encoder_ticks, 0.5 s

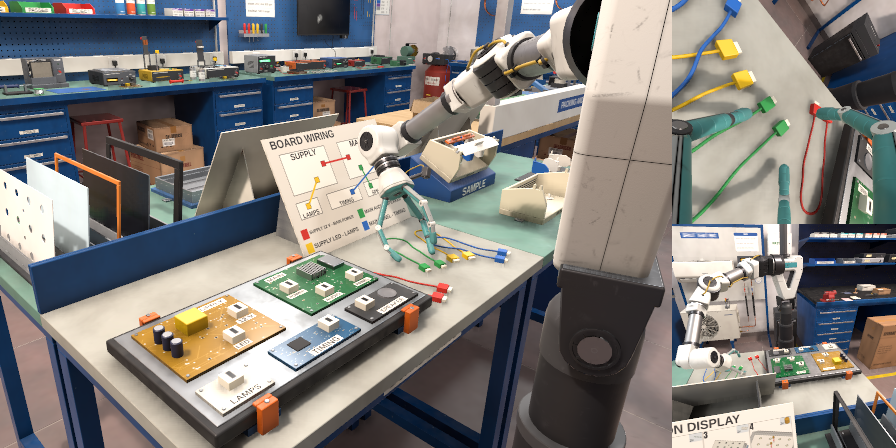R joints 73 63 -120 48 -52 96 72, 333 -494 892, -57 42 -70, 23 90 36, 94, tips 0 -53 200, 46 27 200, -46 27 200. Torso joints 483. Base. Camera 58 574 1377, 39 -85 -37, -91 -42 2
2881,2767,683,2600,1454,3141,2862,94,0,-53,200,46,27,200,-46,27,200,483,0,0,2048

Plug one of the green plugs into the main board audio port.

2874,2766,684,2602,1456,3130,2861,49,0,-29,200,26,15,200,-26,15,200,483,0,0,2048
